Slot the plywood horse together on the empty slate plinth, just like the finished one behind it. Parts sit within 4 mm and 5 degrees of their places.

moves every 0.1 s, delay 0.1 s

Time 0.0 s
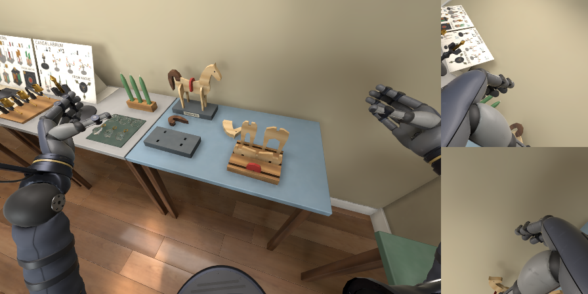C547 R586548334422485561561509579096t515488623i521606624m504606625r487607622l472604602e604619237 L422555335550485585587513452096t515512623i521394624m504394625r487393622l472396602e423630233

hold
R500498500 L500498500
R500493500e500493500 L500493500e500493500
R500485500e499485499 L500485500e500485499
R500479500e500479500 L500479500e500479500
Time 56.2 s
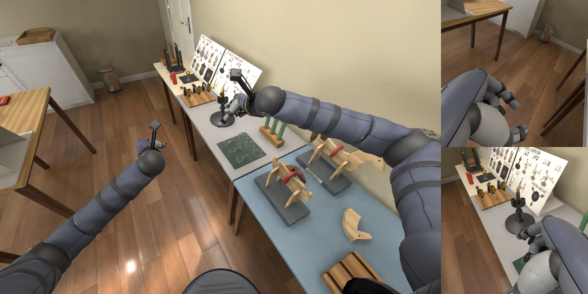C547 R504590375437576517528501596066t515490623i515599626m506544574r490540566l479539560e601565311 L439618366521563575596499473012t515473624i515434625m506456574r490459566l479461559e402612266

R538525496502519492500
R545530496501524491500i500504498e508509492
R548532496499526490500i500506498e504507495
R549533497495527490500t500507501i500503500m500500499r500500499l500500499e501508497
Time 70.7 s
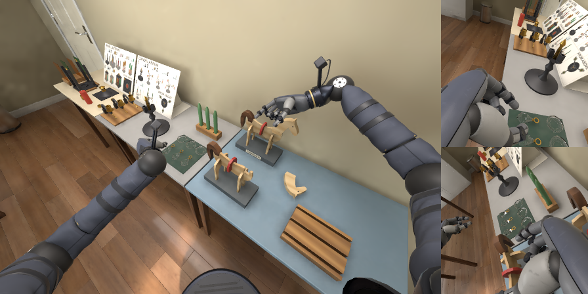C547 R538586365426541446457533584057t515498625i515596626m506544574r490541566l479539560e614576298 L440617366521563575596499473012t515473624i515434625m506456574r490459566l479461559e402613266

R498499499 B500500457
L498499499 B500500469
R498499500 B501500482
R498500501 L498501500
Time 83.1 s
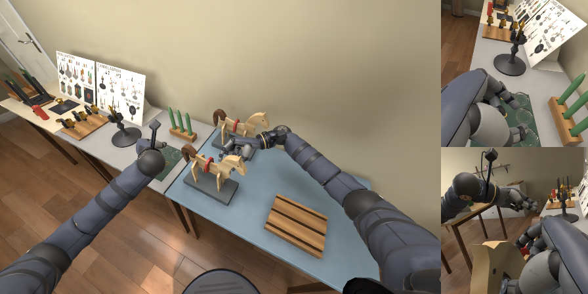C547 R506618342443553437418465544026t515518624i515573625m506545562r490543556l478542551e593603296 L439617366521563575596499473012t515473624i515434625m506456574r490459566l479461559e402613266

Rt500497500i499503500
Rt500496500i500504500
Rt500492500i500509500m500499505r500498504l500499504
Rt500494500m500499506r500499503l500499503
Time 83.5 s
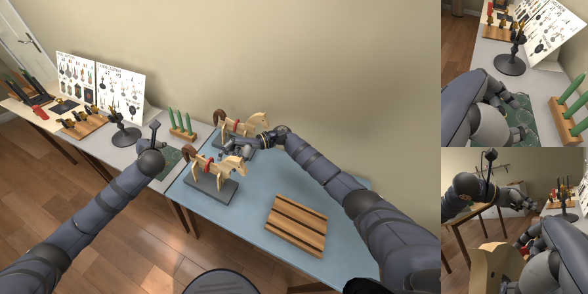C547 R506618342444553437417465544032t515514624i515577625m506545563r490543556l478542551e593603296 L439617366521563575596499473012t515473624i515434625m506456574r490459566l479461559e402613266

Rt500497500m500500507r500498506l501498505
Rm500500506r500499504l500500503
Rm500500505r500500504l500500503
R501500500r500500502l500500502
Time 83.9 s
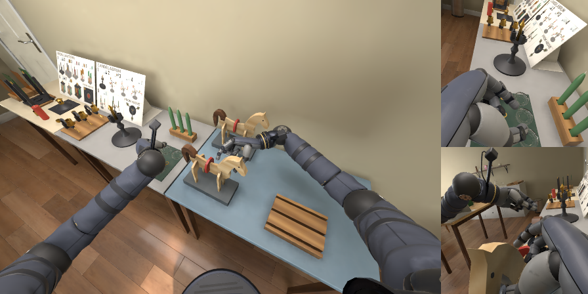C547 R506618342444553437417465544039t515509624i514584625m506544572r490541562l478540556e593603296 L439617366521563575596499473012t515473624i515434625m506456574r490459566l479461559e402613266

R502500502m500500502r500500502
R506497506l501500501
R510492510r500500502l501500501
R516486515r500499501
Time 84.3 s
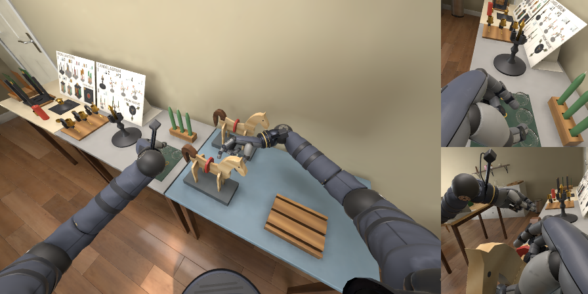C547 R508617344444553437417465544039t515509624i514584625m506544574r490541565l479540558e593602297 L439617366521563575596499473012t515473624i515434625m506456574r490459566l479461559e402613266

R521482519r500499501l500499501
R529478520
R537477517
R545476511
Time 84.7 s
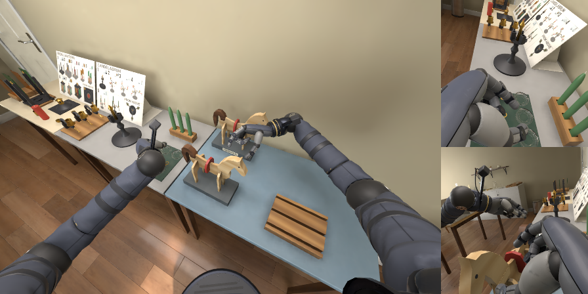C547 R518609352443553437418465545039t515509624i514584625m506544574r490540566l478539559e594597300 L439618366521563575596499473012t515473624i515434625m506456574r490459566l479461559e402613266

R549476507e520482499
R547478505e519481499
R540481503
R526487502
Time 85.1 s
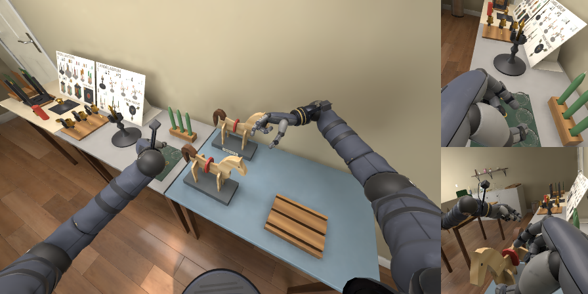C547 R538599356443553437418465545039t515509624i514584625m506544574r490540566l478539559e601590301 L439617366521563575596499473012t515473624i515434625m506456574r490459566l479461559e402613266

R513494501
R505498500
R501499500
hold
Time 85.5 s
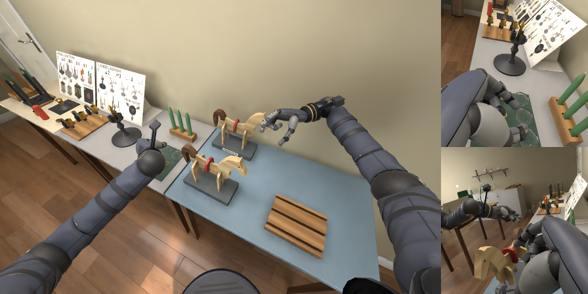C547 R544597356443553437418465545039t515509624i514584625m506544574r490540566l478539559e604587300 L439618366521563575596499473012t515473624i515434625m506456574r490459566l479461559e402613266

hold
hold
hold
hold
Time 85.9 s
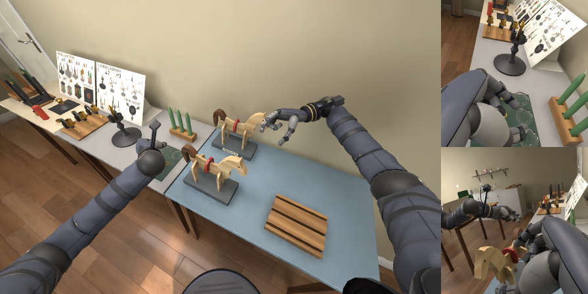C547 R544596356444553437417465544039t515509624i514584625m506544574r490540566l478539559e604587301 L439617366521563575596499473012t515473624i515434625m506456574r490459566l479461559e402613266

hold
hold
hold
hold
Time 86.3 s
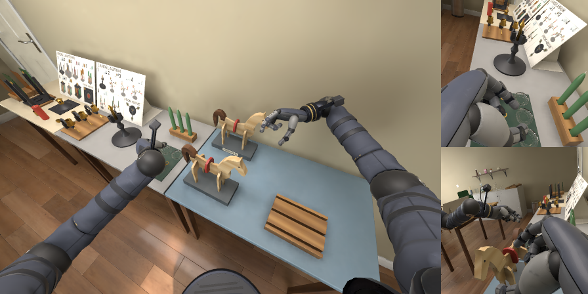C547 R544596356444553437417465544039t515509624i514584625m506544574r490540566l478539559e604587301 L439617366521563575596499473012t515473624i515434625m506456574r490459566l479461559e402613266

done
